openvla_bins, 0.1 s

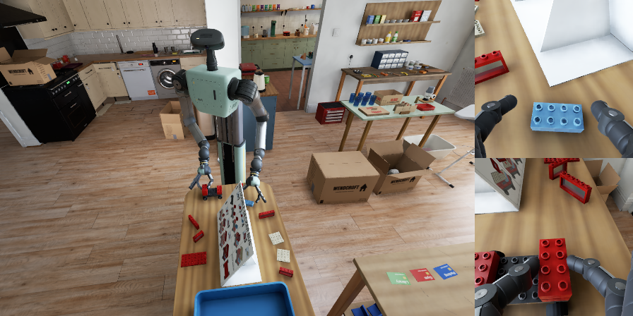R -217 191 1415, 6 95 -31, -100 4 -7, 25, tips 0 -22 144, 23 89 140, 0 20 146, -23 89 140. L 76 259 1359, -22 93 -29, -95 -14 29, 82, tips 0 51 145, 23 -100 132, 0 -49 147, -23 -98 133. Base. Camera 1883, -3 -79 -61

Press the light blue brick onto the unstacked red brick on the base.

128 128 128 128 128 128 20 128 128 128 128 128 128 128 128 128 128 128 128 128 128 128 128 128 128 166 128 128 128 128 128 128 128 128 128 128 128 128 128 128 128
